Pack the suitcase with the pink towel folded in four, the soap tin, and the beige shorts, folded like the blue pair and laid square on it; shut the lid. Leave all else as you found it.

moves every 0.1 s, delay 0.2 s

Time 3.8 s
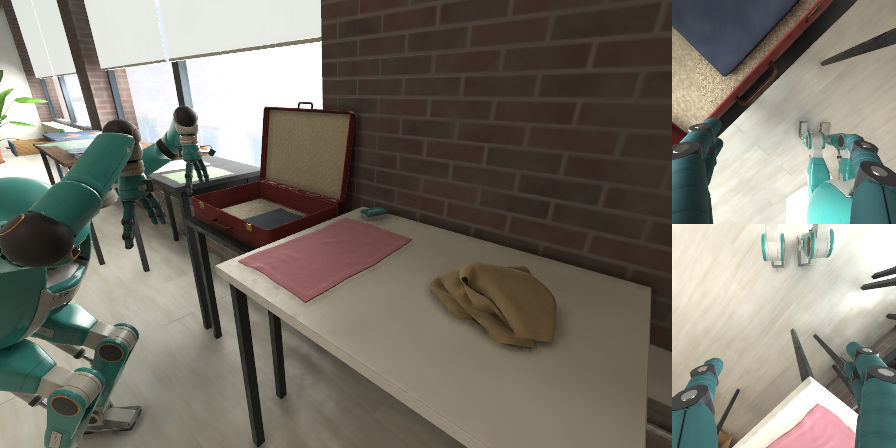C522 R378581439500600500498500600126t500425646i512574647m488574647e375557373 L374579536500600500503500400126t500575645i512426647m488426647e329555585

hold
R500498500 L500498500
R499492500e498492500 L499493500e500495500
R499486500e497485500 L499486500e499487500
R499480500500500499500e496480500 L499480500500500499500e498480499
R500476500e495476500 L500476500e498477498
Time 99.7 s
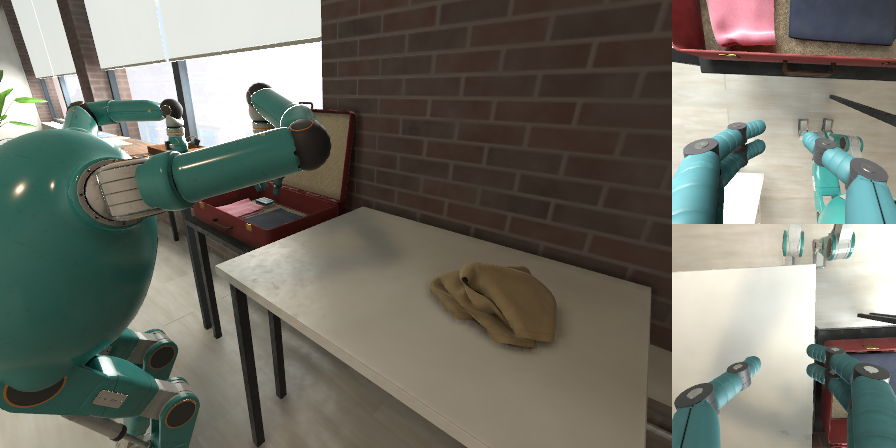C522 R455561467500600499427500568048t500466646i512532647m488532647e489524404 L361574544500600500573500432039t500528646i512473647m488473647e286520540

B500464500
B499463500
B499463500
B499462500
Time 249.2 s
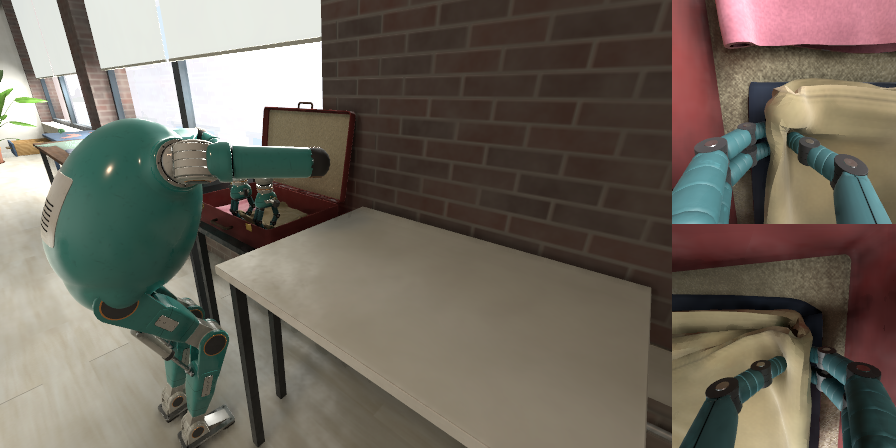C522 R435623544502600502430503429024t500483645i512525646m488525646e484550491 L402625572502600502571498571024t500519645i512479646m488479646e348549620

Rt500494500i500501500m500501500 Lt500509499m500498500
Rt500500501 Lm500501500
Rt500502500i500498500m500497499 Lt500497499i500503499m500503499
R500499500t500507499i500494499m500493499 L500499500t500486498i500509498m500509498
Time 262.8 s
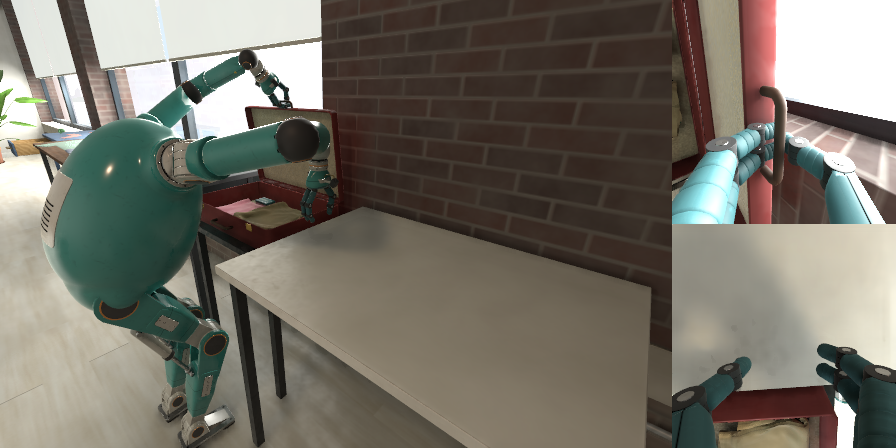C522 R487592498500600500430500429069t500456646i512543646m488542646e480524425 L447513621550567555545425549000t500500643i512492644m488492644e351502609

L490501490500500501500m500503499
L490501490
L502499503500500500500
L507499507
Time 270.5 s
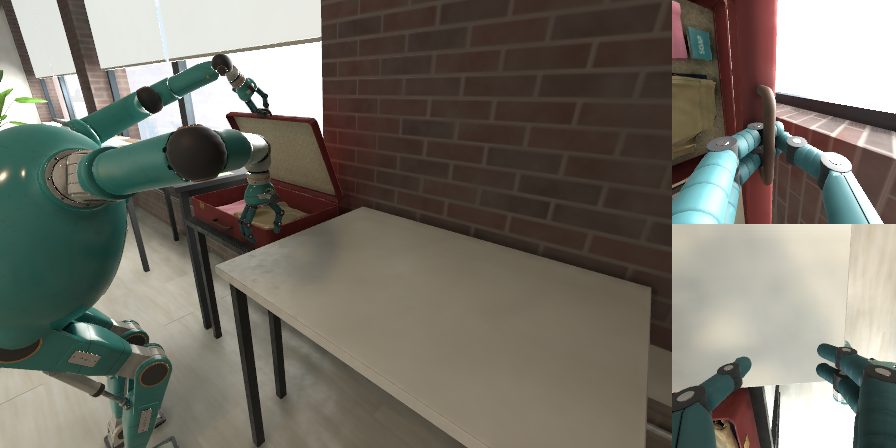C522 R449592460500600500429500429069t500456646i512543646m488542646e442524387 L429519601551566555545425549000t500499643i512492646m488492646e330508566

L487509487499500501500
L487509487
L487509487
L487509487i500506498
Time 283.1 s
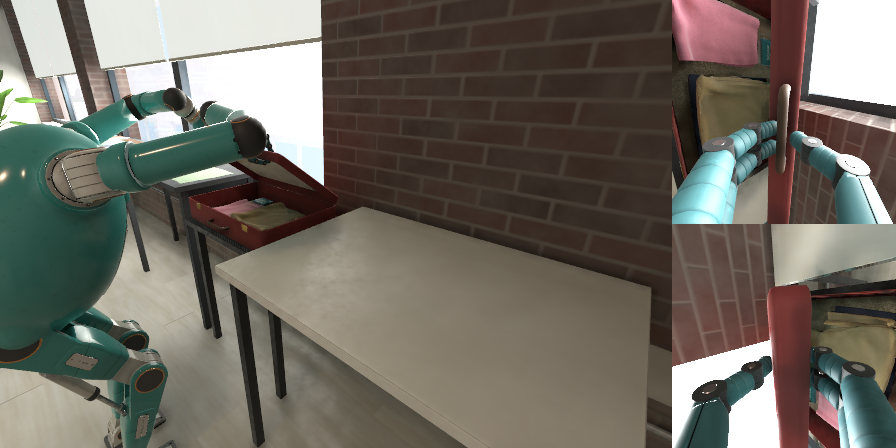C522 R441551536553562558458578454021t500482645i512519646m488520646e449524440 L397548566549569553547428551008t500513645i512488646m488488647e308515579

Lt500494498i500506498m500506498
Lt500492497i500507497m500507497
Lm500507497
Li500506498m500506498
Lt500495498
Lt500496498i500505498m500505498
Li500505498
Lt500497499i500504499m500504499
hold
L499498499t500497499
hold
Lt500498500i500503499m500503499
Lt500499500
Li500502499m500502499
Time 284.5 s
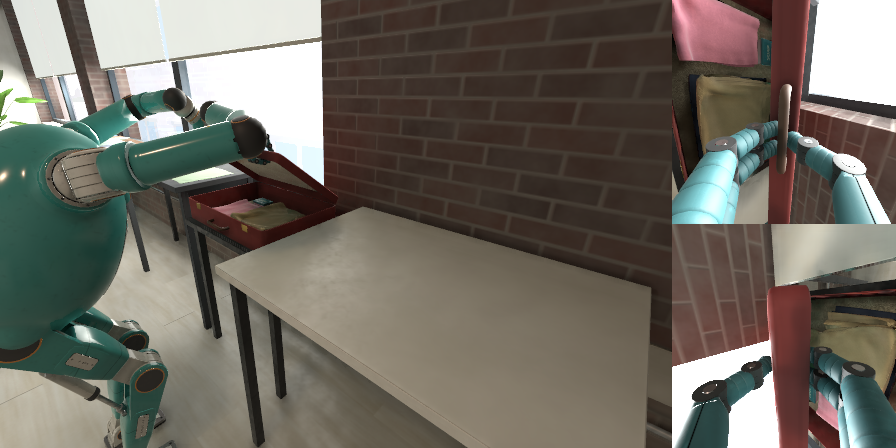C522 R441551536553562558458578454021t500481645i512519646m488519646e449524440 L397548566549569553547428551005t500511645i512489647m488489647e308515579

Rt500504499i500497499m500497499 Lt500501500i500501499
Rt500501500i500499500m500499500 Lm500501499
Rt500499500i500501500m500501500
Rt500498500i500502500m500502500 Li500501500
Rt500497500i500503500m500503500 L499499499500500501500t500498499i500503499m500503499
Rt500496500i500504500m500504500 Lt500497499i500504499m500504499
Rt500487500i500514500m500513500
Rt500480500i500521500m500520500
Rt500481500m500518500
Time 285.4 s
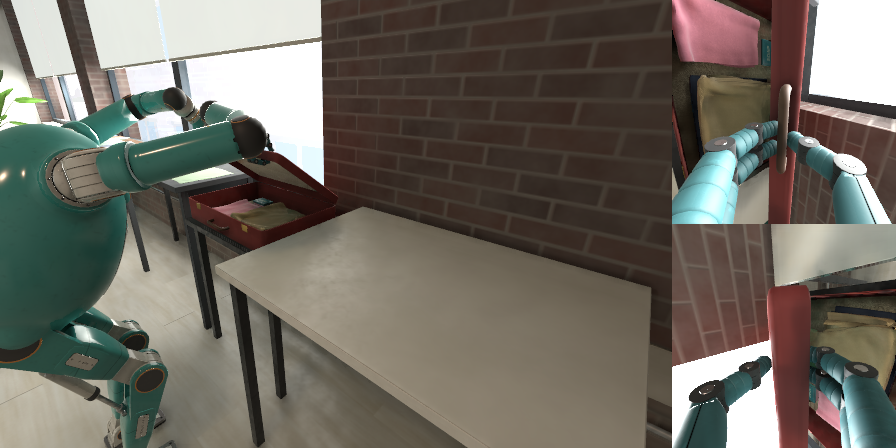C522 R440551536553562558458578454029t500477646i512523646m488523647e449524440 L397547566549570553548428551004t500510645i512489647m488489647e308515579

Rt500487500 Lt500499500i500502499m500503499
Lt500501500m500502499
hold
R499498498 Li500501499
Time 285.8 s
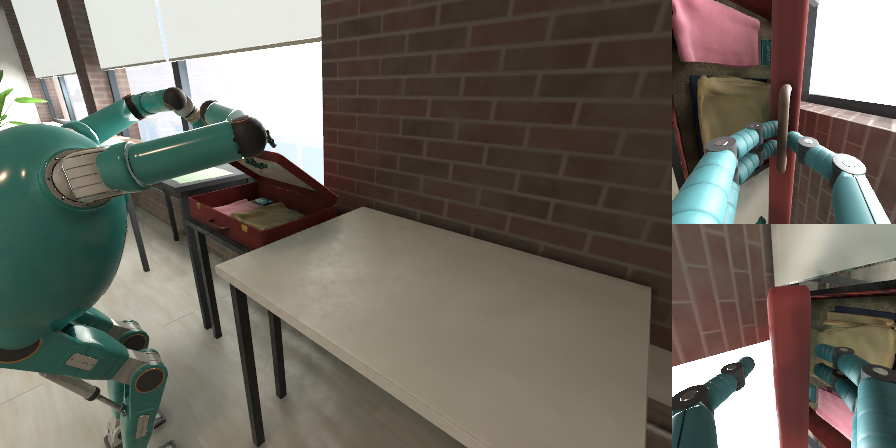C522 R440551536553562558458578454067t500457646i512542646m488542647e449524440 L397548566549570553548428551004t500510645i512489647m488489647e308515579

R492488492e498490497 Lm500501499
R485478485e497483494 Lt500499500i500502499m500502499
R482478482 Lt500497499i500504499m500503499
R484484483499501501500 Lt500496498i500505498m500505498
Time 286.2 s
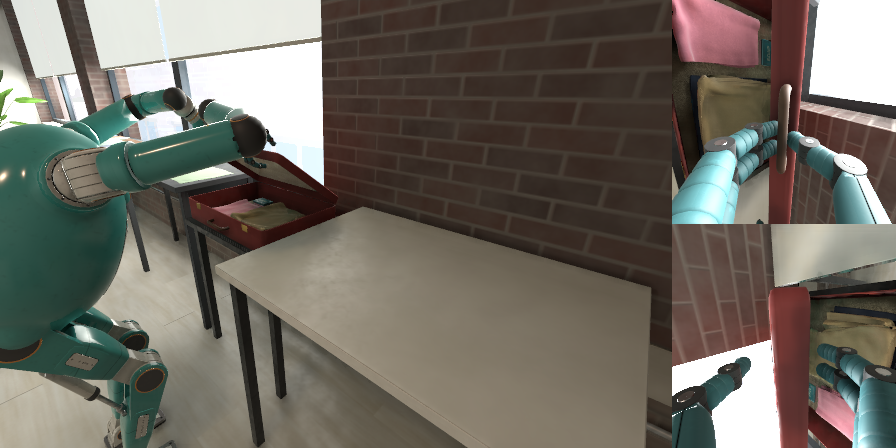C522 R438547533553562558458578454069t500456646i512543646m488543647e449520439 L397548566549570553548428551006t500511645i512488647m488489647e308515579

R488492484497501503500 L500500500
R491497485495500504500 Lt500498499
R494499483495500505500 Li500504499
R498500481494500505500 Lt500498499
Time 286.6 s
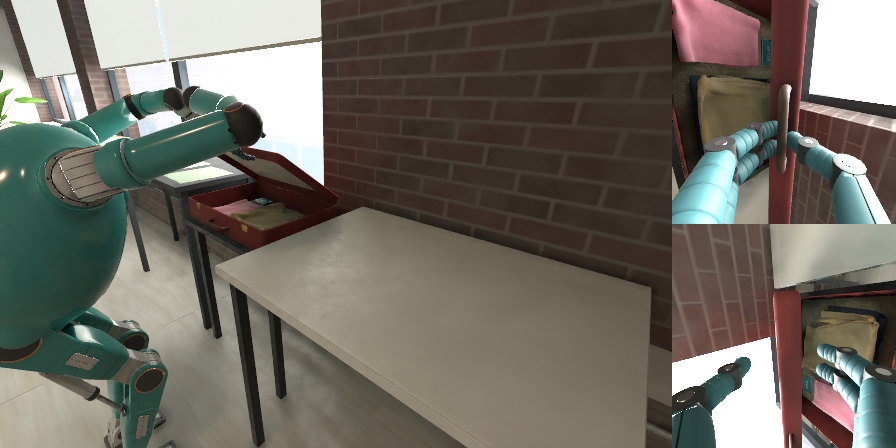C522 R432542526552565555455576453069t500456646i512543646m488543647e448517436 L397548566549570553548428551004t500509644i512489647m488489647e308514579

R501501479494500506500 Lt500497499i500505498m500505498
R503502477494500506500
R506503474494500505500
R509505473494500505500 Lt500498499i500504498
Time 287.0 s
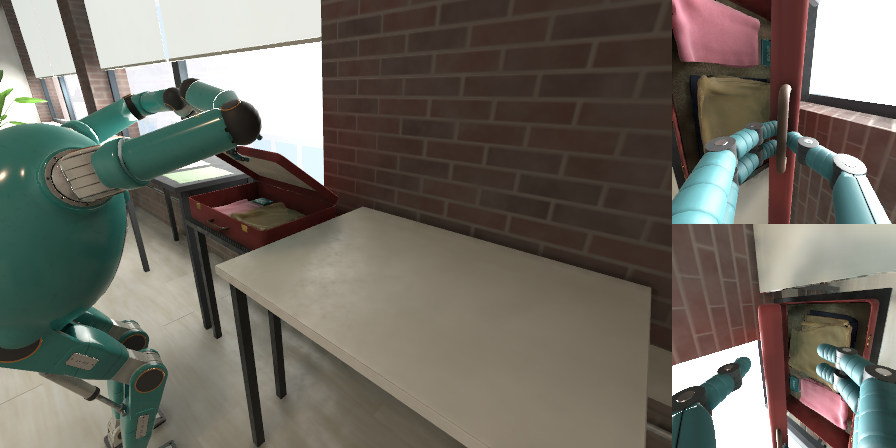C522 R431542517546574550450568446070t500456646i512543646m488543647e449516429 L397548566549570553548428551004t500510644i512489647m488489647e308514579

R513507471494500505500 Lm500504499
R515508470495500505500 Lt500498500
R518511468495500505500
R521514467494500505500 Lt500498499m500505498
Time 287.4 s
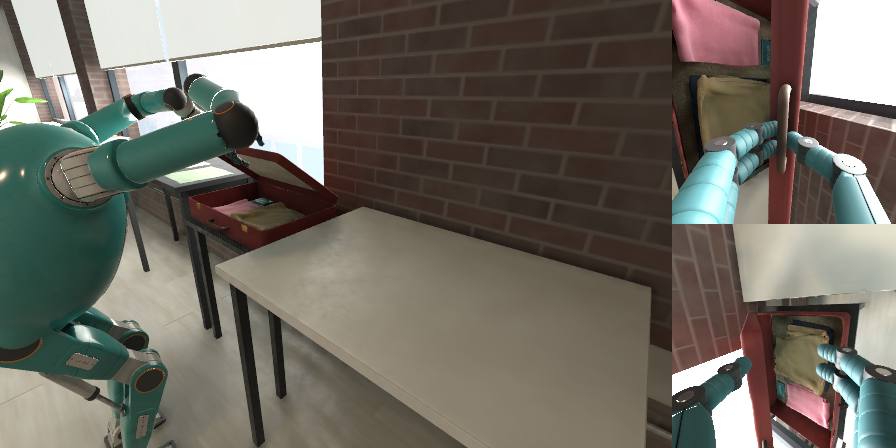C522 R435545505540581543445559441070t500456646i512543646m488543647e449517416 L397548566549570553548428551004t500509644i512489647m488489647e308514579

R524516466493500505500 Lt500498499i500504499m500504498
R527518466494500505500 Lt500499500i500503499m500503499
R530522464494500505500 Lt500500501
R530523466494500505500
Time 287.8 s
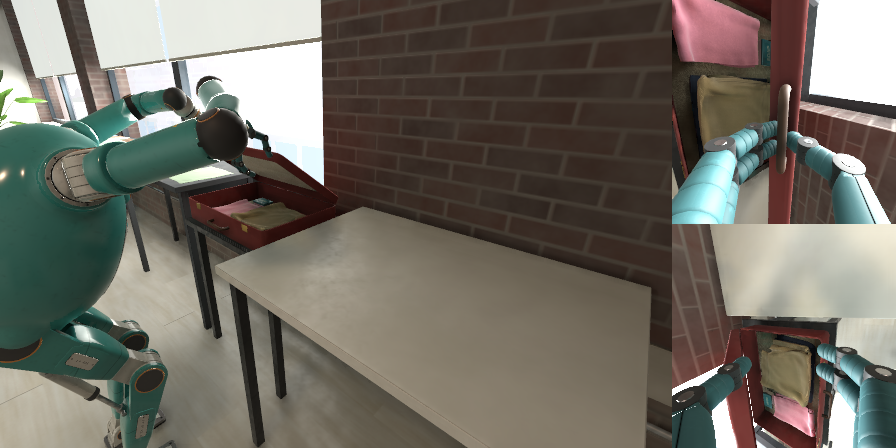C522 R445551490533587536441549436070t500456646i512543646m488543647e446519398 L397548566549570553548428551004t500509644i512489647m488489647e308514579

R519515479 Li500502499
R506505493499501501500 Lt500500499m500502499
Lt500501499
hold
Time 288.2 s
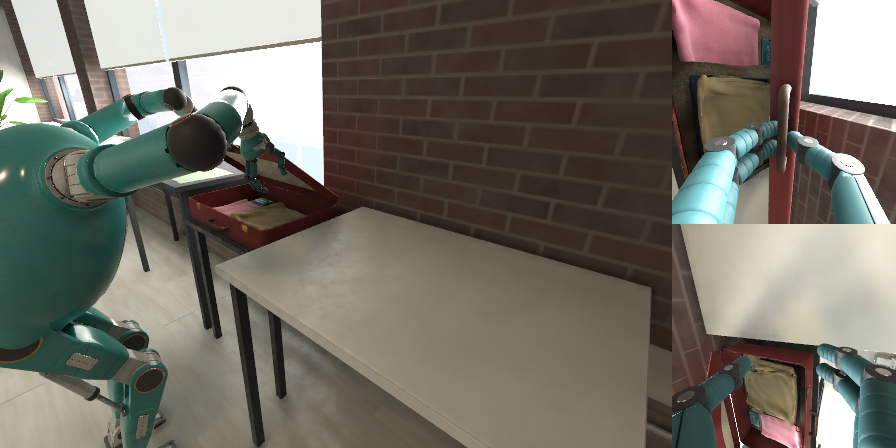C522 R455559479528591531438542433070t500456646i512543646m488543647e442520388 L397548566549570553548428551005t500510645i512488647m488489647e308514579

R500500500 L499500499t500501500m500501499
L496506495500500499500t500498500i500503499m500503499
L493512492t500495498i500505498m500505498
L491515491500500499500t500494498i500506498m500506498
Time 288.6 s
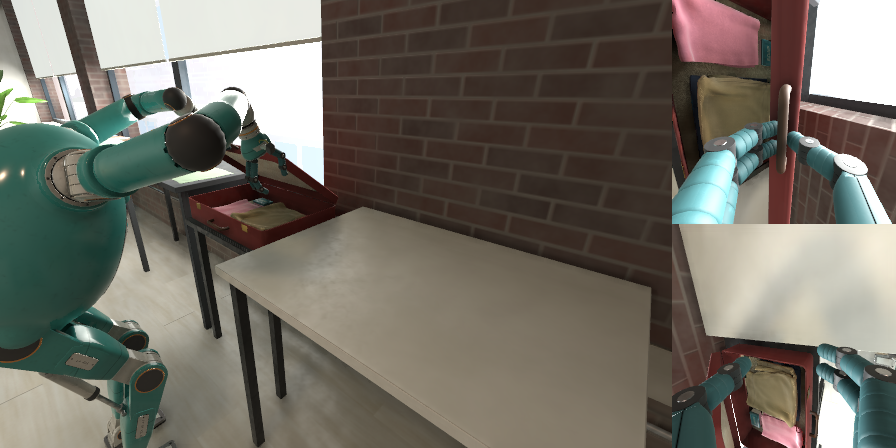C522 R455559479528591531438542434070t500456646i512543646m488543647e442520388 L396548566549569553547428551006t500511645i512488647m488488647e308515579

L491515491501500499500t500496498
L492515491t500498499i500505498m500505498
L492515491i500504499m500504499
L492515492500500499500t500499500i500503499m500503499e499503501
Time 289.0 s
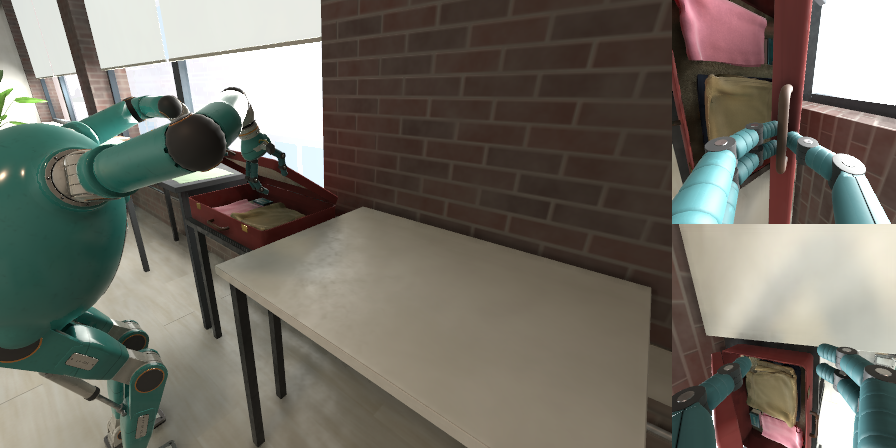C522 R455559479528591530438542434070t500456646i512543646m488543647e442520388 L393555562550568554546427550003t500509644i512489647m488489647e307518580

L493516492501500499500
L493516492t500499500
L493517493t500499500i500502499m500502499
L493517493500500499500t500501500
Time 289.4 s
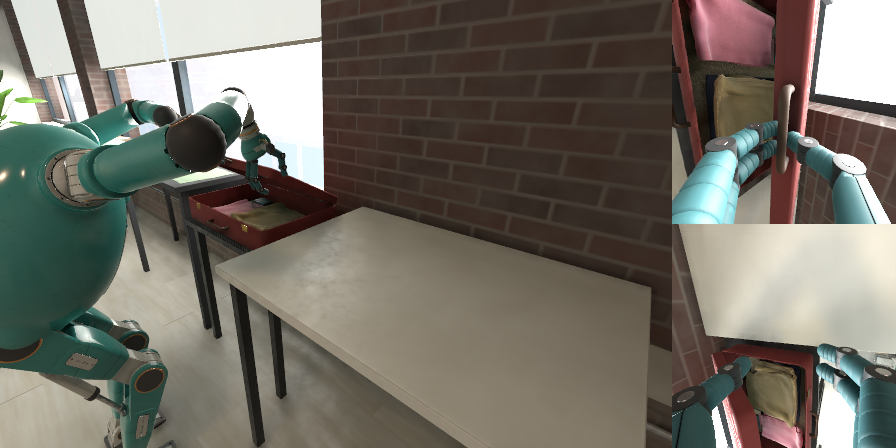C522 R454559479528591530438542434070t500456646i512543646m488543647e442520388 L390562559551567554546426549004t500510645i512489647m488489647e308520580

L494517493501500499500i500501499
L494517494
L494517494m500501499
L495517494501500499500t500499500i500503499m500502499
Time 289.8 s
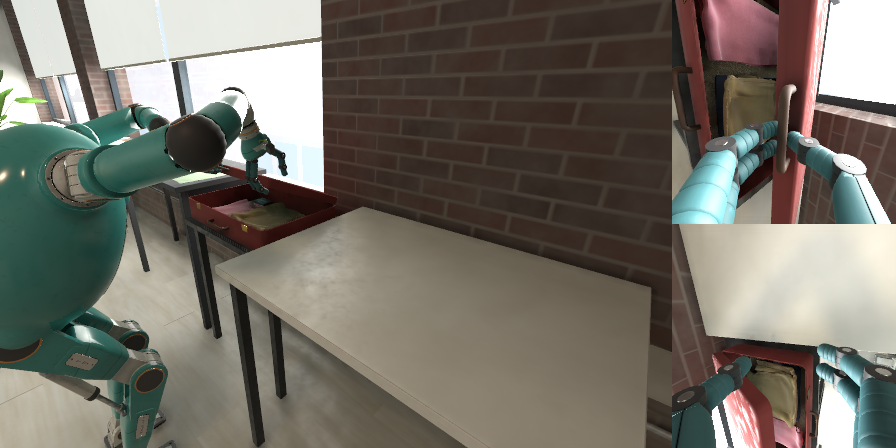C522 R454559479528591530438542434070t500456646i512543646m488543647e442520388 L387570556551566555545425549005t500511645i512489647m488489647e310525581

L495518494t500501501i500501500m500501500e506509500
L500499500500500500500e500500500
hold
Li500503499
